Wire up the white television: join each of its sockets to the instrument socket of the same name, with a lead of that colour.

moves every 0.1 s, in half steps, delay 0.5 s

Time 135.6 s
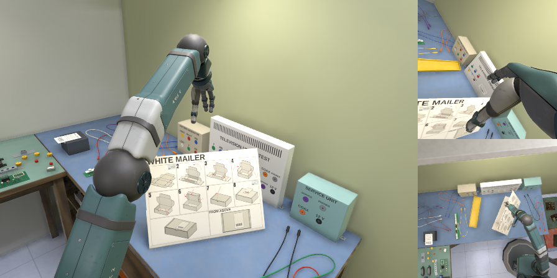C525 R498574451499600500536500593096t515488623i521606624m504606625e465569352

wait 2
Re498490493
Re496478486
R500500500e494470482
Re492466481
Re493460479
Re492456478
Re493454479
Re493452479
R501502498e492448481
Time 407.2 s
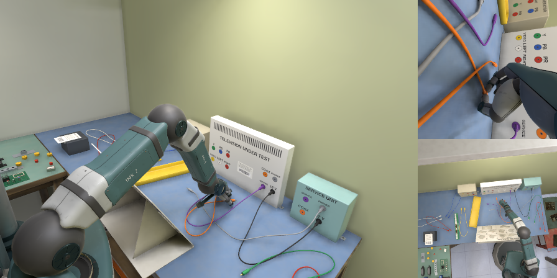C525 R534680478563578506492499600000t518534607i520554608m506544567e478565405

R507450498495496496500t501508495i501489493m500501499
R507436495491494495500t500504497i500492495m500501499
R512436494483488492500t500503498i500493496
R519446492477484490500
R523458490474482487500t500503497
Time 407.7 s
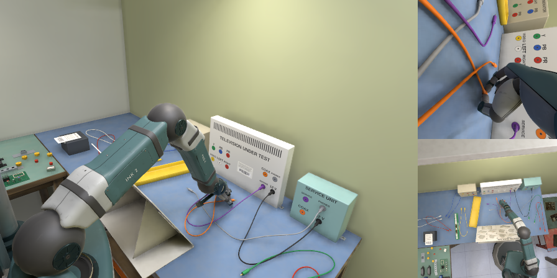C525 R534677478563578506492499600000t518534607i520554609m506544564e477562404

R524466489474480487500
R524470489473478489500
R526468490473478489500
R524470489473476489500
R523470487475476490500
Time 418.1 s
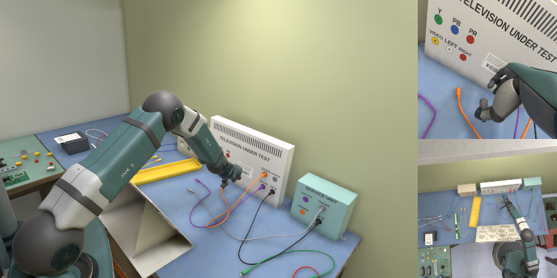C525 R531663485496595531579484559017t517524607i517569608m506544574e476555400

R488526506524520519500
R488528506525520520500
R489528504521518519500
R492524504518514516500
R496514502511508509500
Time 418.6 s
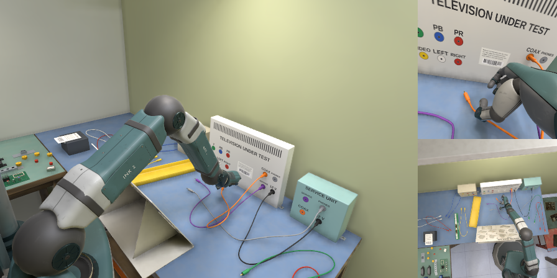C525 R527668487488584553592490537017t517524607i517569608m506544574e477560402

hold
hold
R500500500500500500500
R500500503
R500502516500498500500
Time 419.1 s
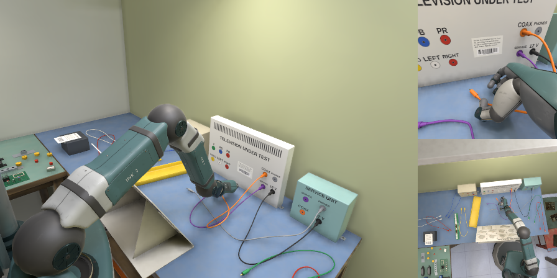C525 R524675489485570570598500520017t517524607i517569608m506544574e477566406

R501506531
R500512538500496500500
R500514538
R500514526500498500500
R500518513
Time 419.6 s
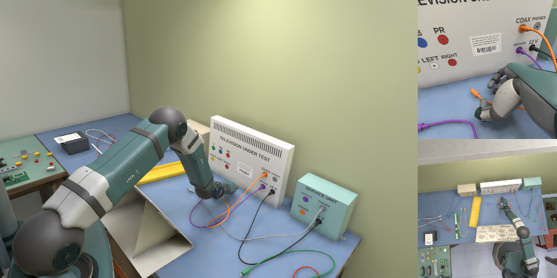C525 R524675491485569570598500521017t517524607i517569608m506544574e477567406

R501518506
R500514503
R500508500
hold
Rt499500500
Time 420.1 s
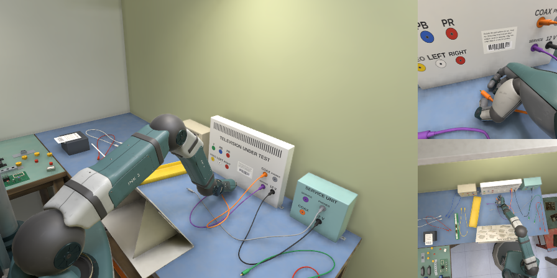C525 R524679499483570570597500523017t517524607i517569608m506544574e477574409

Ri499500500
R498502499500500500500t500505499i500495500
R491500498t500505500
R483500499500498500500
R480500502500498500500t500502500i500498500
R483500502500498500500t499499499i500498499
R484500500500498500500t500504497i501493497m500500497
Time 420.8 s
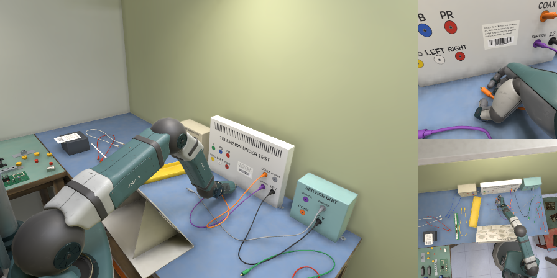C525 R524681499483569570597500523016t517525607i517569607m506544574e477576410

R486500499t500504498
R494500501i501495499m500500497
R503498502t500498502i499504502m500500502
R504500501i499505503m500500502
Rm500500502
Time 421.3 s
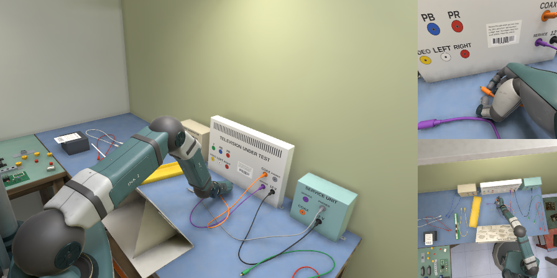C525 R520681499482569570597500525009t517530605i518563606m506544573e476574410

Rm500500502
Ri500501500
Ri500501500
hold
Ri499501500
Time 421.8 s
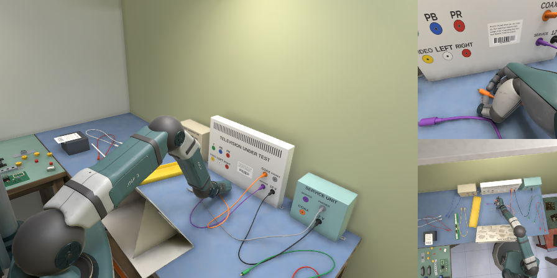C525 R520681499482569570597500525008t517530606i518563608m506543574e476574410

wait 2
R494500501t500505500i500496500
R492500501500498500500
R490500500i500495500
R492500501i501495500
R493500499500498500500i501495500
R493500499t500498499i500499499m500500499
R496502499t500500499i500498499m500500497
R498504499
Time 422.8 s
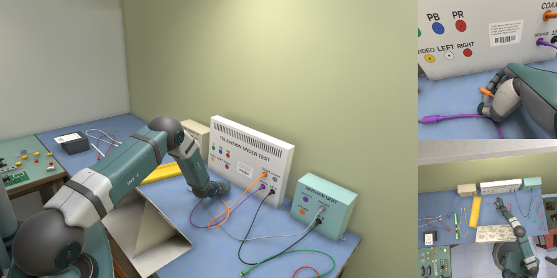C525 R518681499481569570597500526002t518535606i518560608m506543575e475574411

R500504500m500500497
hold
hold
hold
Rt500503499i500497499
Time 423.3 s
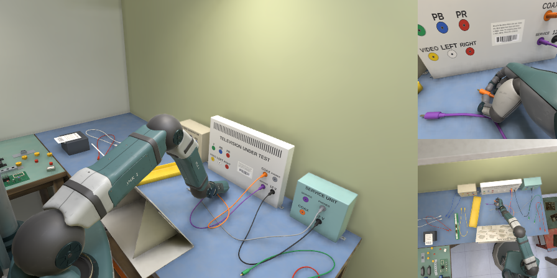C525 R517681499481569569596500527002t518534606i518557608m506544572e475574411

Rt500507497i501493497m500500498
Rt501511495i502490494m500500497
Rt501511495i502490494m500500497
Ri502490494m500500497
R500500500m500500497
R500488500m500500497
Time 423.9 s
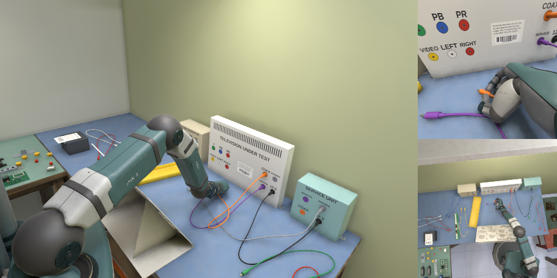C525 R517681499481569569596500527001t518534606i518557607m506544571e475574411

R500470500t501509496i502491495m500500497
R499446494t501505498i501494497m500500497
R501428486500502503500t501504499i501495498m500501498
R505422471501506506500
R507422452499510507500t501505498i501494497
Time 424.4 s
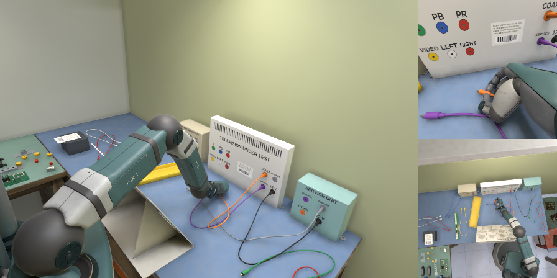C525 R517681499481570569596500527000t518536605i519557608m507544566e474573410

R511434432500514510500
R513450416500516513500t500506497i501493496
R515460407499520514500t501507497
R514464404499520514500t501508496i502491495
R513476409500520513500t501510496i502490494
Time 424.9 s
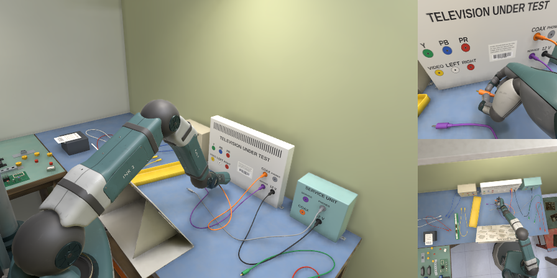C525 R518664494482569570597502523000t518536606i519557608m507545563e472556403

R514494417500520513500t501511495i502489493
R512522436500516510500
R512536453499512507500
R517508465499510507500t502509496i502491494
R524470470501512506500t502505497i501494496
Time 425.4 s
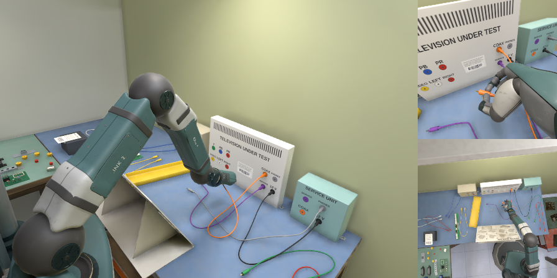C525 R521651471486567573599514507000t517536605i519556608m507545563e471540389

R537462460501516508500t502504498i501495497
R552476450500520510500
R567498441501526511500
R575516434502530514500
R575526431502530514500t501505498
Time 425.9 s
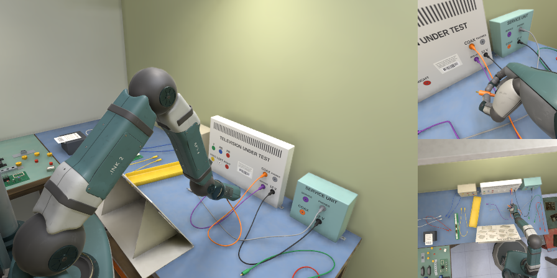C525 R525653457490565575597522493000t517536606i518556608m507545563e472537384

R575532434503530512500t501506497i501493496
R572534447504526511500t501507497
R571530465504524511500t501509496i502491495
R581514485504522514500t501507497i502492496
R591498501503522515500t501508496i502491495
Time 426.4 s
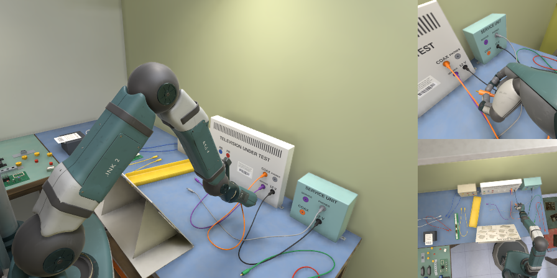C525 R542651442500564577590533472000t517536606i518556608m507545563e478537377

R595496509505522517500t502509496i502490494
R594504513505522517500t502511495i501489493
R580526515503516512500
R563546514502510507500i501488493
R551552520503506502500t502512494
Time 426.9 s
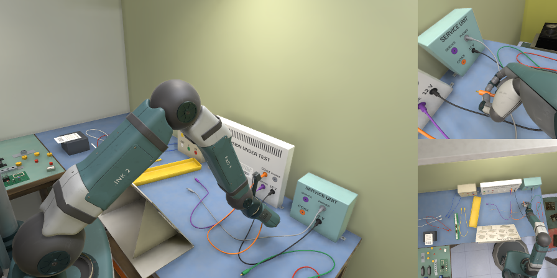C525 R562657434511561578577545454000t517536606i519556608m507545563e489545376

R542546528502502501500
R535532527
R527518521
R514508511t501510495i502490493
Rt501507497i501493496
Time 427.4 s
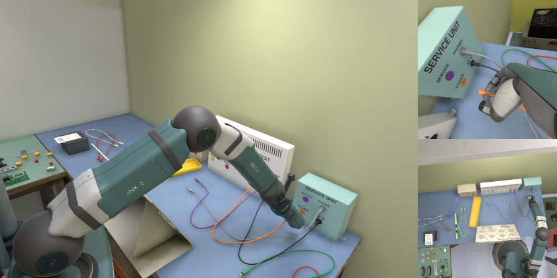C525 R584664438515561578563555445000t517536606i518556609m507545563e499561379

Rt501505498i501494496
hold
R500498500501500498500
R503496502507506498500
R503494505511512499500
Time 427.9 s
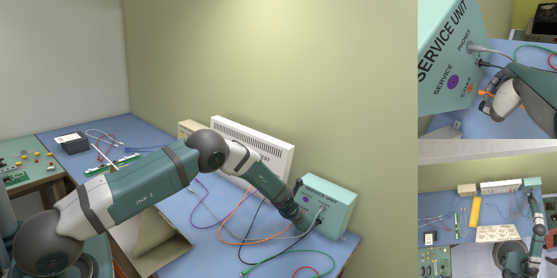C525 R591670444515560578563555445000t517536606i518556609m507545563e502571382

R505494507514512498500
R505494507512512497500
R503500505508508499500
R505506504
R505508504
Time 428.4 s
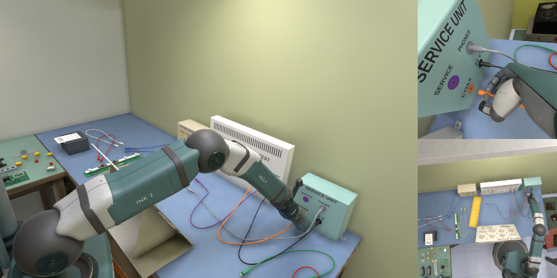C525 R591670444518557580562556445000t517536606i518556609m507545563e502570382

R505506504
R502506504
R503508502
R503506502
R503504502
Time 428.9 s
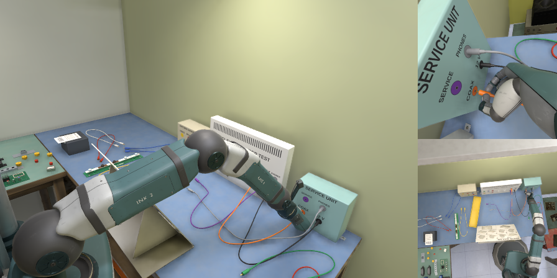C525 R593669446525551582558560445000t517536606i518556609m507545563e502572383

R503502502496498505500t502506498i501494497
R503498502493498509500t502508497i501493496
R505492504489498514500t502509496i501492496
R505488504486498517500t503510495i502491495
R505488504486496517500t503511494i502490494
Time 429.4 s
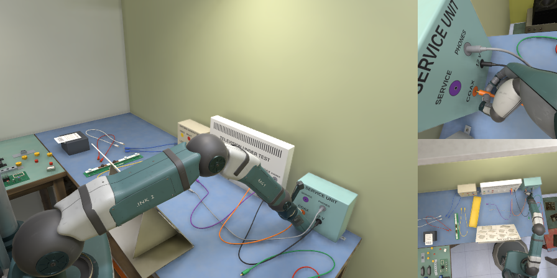C525 R594671447525551583559560446000t516536606i519556608m507545563e502574383

R505490504488496516500t503512494i502489493
R505492504493498509500
R505494504498500503500
hold
hold
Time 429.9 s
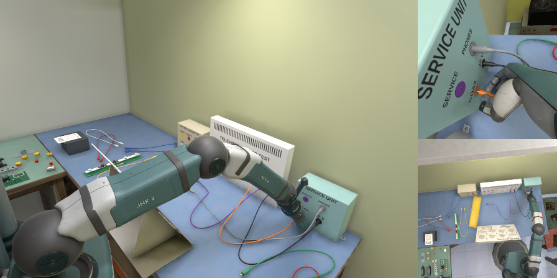C525 R594670447516560578553562441000t516536606i519556608m507545563e503576383

hold
Rt506511494i496488493
hold
hold
R499502502t503509495i501491494
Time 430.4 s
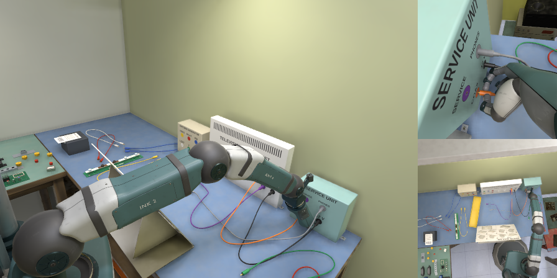C525 R594670447512565575549562439000t515537606i525555608m507545563e504578384

R499500504t502508496i502492495
R501500506t501509495
R504500508500498500500t501510494i502491494
R505500509t501512493i502489493
R505500509t501513493i502487492
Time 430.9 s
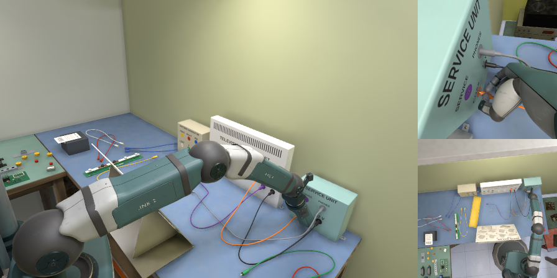C525 R594669447512564576550562439000t519536607i518556609m507545563e503578384

Rt502515491i503486491
Rt502517491i502484490
Rt502518489i503483489
hold
hold
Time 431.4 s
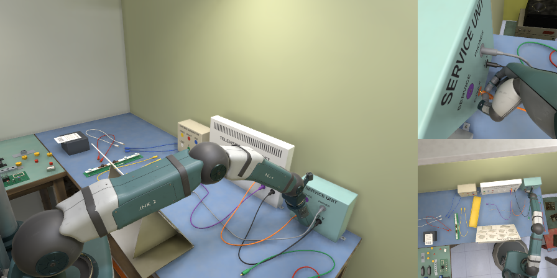C525 R595669448511565575550562439000t519536606i519557609m507545563e504580384

hold
hold
hold
hold
hold
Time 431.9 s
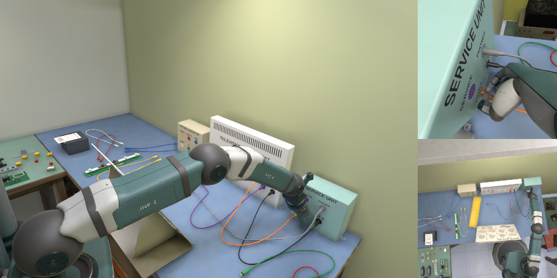C525 R595669449511565576550562440000t519536607i519557609m507545563e504580384

hold
hold
hold
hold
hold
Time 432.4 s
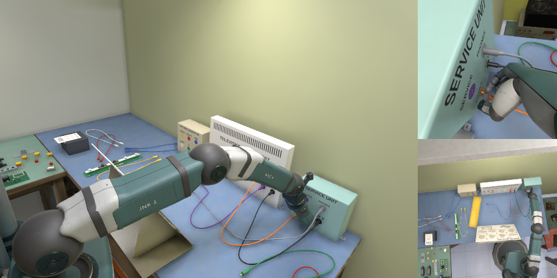C525 R595669449511565576550562440000t519536607i519557609m507545563e504580384

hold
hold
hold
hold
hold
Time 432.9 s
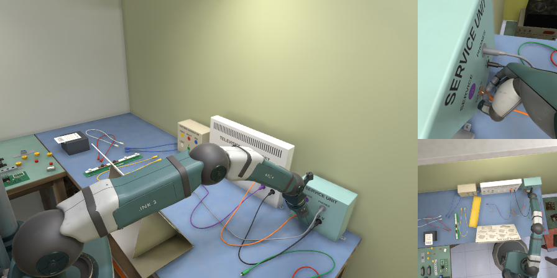C525 R595669449511565576550562440000t519536607i519557608m507545563e504580384

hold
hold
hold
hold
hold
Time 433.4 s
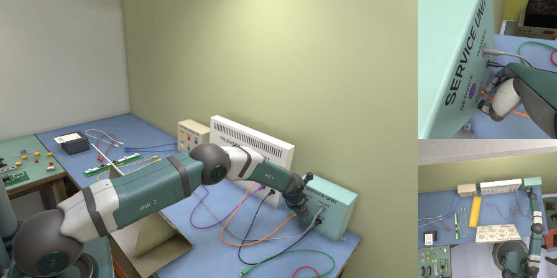C525 R595669449511565576550562440000t519536607i519557609m507545563e504580384

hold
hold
Rt501518488
hold
hold
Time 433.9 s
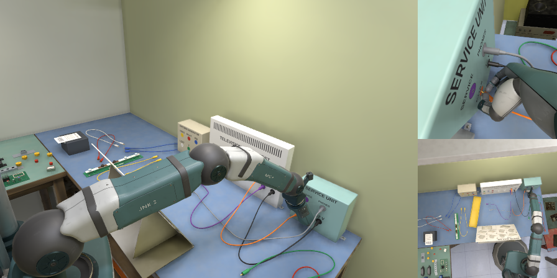C525 R595669449511565576550562440000t519536607i519557609m507545563e504580384

hold
hold
R503500500
hold
hold
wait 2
